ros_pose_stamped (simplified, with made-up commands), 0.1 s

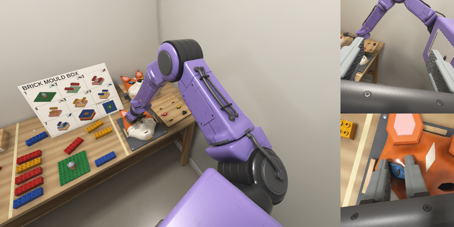R 632 -265 76, 51 12 -85, 23 -97 1, 24. L 328 259 508, 0 -100 -7, -100 0 -1, 94. Base. Head -45 48. Camera 104 -54 700, 48 -47 -74, -70 -71 0
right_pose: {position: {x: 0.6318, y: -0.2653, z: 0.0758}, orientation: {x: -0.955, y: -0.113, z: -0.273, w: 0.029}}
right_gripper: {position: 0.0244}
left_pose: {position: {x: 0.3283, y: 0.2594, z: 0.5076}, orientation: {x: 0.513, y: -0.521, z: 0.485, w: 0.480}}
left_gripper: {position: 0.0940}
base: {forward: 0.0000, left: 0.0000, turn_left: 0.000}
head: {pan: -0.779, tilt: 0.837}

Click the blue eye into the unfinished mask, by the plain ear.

right_pose: {position: {x: 0.6321, y: -0.2652, z: 0.0787}, orientation: {x: -0.956, y: -0.112, z: -0.268, w: 0.031}}
right_gripper: {position: 0.0001}
left_pose: {position: {x: 0.3303, y: 0.2585, z: 0.5079}, orientation: {x: 0.514, y: -0.520, z: 0.485, w: 0.480}}
